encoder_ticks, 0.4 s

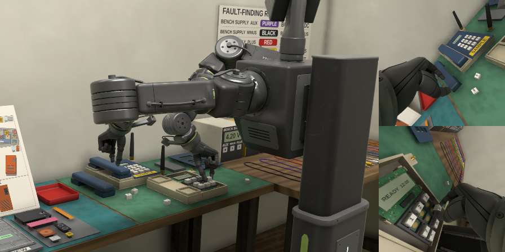R joints 108 -18 -133 92 132 -81 169, 311 20 49, -34 1 -94, -4 -100 1, 5, tips 13 27 104, 13 53 105, 6 37 56, -8 35 50, -18 34 45. L joints 103 86 -117 133 52 -52 51, 428 292 117, 0 0 -100, -98 17 0, 12, tips 12 -22 105, 13 -57 106, 5 -36 62, -9 -34 55, -19 -34 49. Torso joints 698. Base. Camera -717 1120 526, 70 -68 -21, -69 -72 5
3275,1839,532,3096,3555,1127,3973,5,13,27,104,13,53,105,6,37,56,-8,35,50,-18,34,45,3223,3021,712,3566,2643,1456,2626,12,12,-22,105,13,-57,106,5,-36,62,-9,-34,55,-19,-34,49,698,0,0,2048

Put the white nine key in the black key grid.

3274,1839,530,3096,3553,1132,3973,0,14,34,102,14,46,103,5,37,56,-8,35,50,-17,34,45,3223,3020,711,3560,2660,1473,2591,14,13,-20,105,13,-59,106,5,-36,62,-9,-34,55,-19,-34,48,698,0,0,2048
